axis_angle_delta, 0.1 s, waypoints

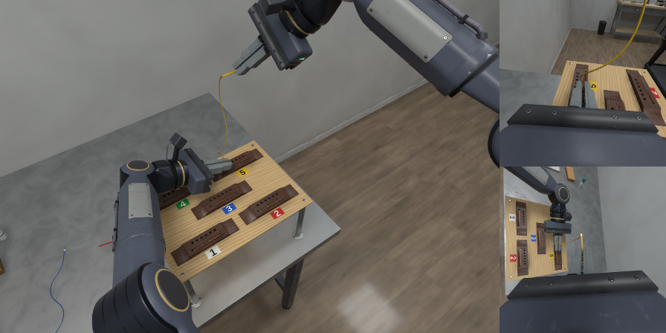R 665 -41 482, 45 54 -71, 82 6 56, 2. L 692 6 207, 10 -91 -40, -99 -11 0, 4. Camera 211 187 800, 57 -30 -76, -49 -87 -3

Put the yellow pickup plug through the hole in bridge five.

right position: 0.1 0.0 -0.1; rotation: 0.33 -0.94 -0.04 0.5; gripper: 0.0
left position: -0.1 0.0 -0.7; rotation: 0.13 0.00 -0.99 0.5; gripper: 0.6
